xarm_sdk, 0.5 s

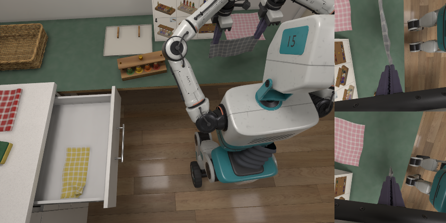R 444 -105 250, 0 0 -100, -100 1 0, 2. L 444 105 248, 0 0 -100, -100 -1 0, 2. Base. Camera -228 426 1002, 40 -4 -92, -14 -99 -2
right.set_servo_cartesian([444.1, -104.8, 249.8, -179.8, 0.1, -90.3])
right.set_gripper_position(16)
left.set_servo_cartesian([443.8, 105.4, 248.4, 179.9, 0.1, -89.6])
left.set_gripper_position(16)
base.move(0.0, 0.0, 0.0)

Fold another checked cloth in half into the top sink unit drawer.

right.set_servo_cartesian([445.4, -103.8, 249.7, -179.8, 0.1, -89.8])
right.set_gripper_position(0)
left.set_servo_cartesian([443.6, 106.7, 248.2, 179.8, 0.1, -89.5])
left.set_gripper_position(0)
base.move(17.6, 2.3, 11.6)
